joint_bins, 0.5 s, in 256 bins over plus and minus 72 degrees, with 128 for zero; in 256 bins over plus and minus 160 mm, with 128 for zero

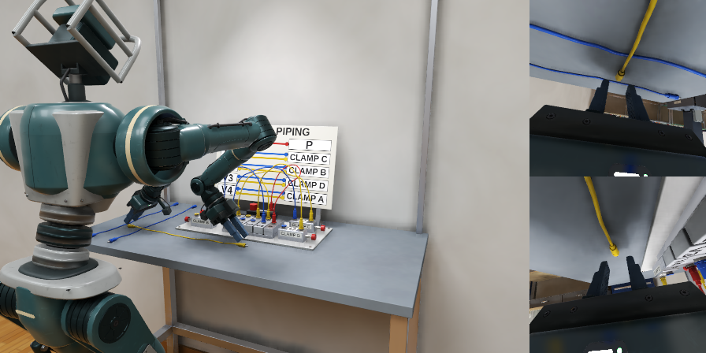R joints 94 21 -127 101 80 -96 -8, 409 -229 37, 0 -67 -74, 100 0 1, 30. L joints 94 20 -128 99 80 -96 -9, 412 231 35, -1 68 -73, -100 -1 0, 30. Torso joints 405. Base. Camera -665 -823 462, 89 42 -19, 43 -90 -1

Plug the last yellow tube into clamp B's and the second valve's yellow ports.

128 128 128 128 128 128 128 71 128 128 128 128 128 128 128 70 128 128 128 128
